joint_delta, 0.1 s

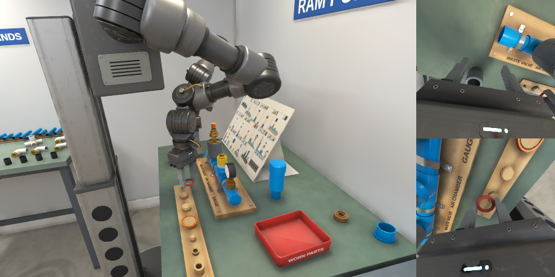R joints 66 -6 -138 134 -74 -48 110, 173 -134 70, 0 0 -100, -83 -55 0, 40. L joints 77 3 -126 129 -69 -33 33, 263 113 102, 0 0 -100, -1 -100 0, 74. Torso joints 883. Base. Camera 60 -794 491, 26 89 -38, 95 -31 -6

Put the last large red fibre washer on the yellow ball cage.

R581520557539508576479496 L500499500500500500501500 B500500500
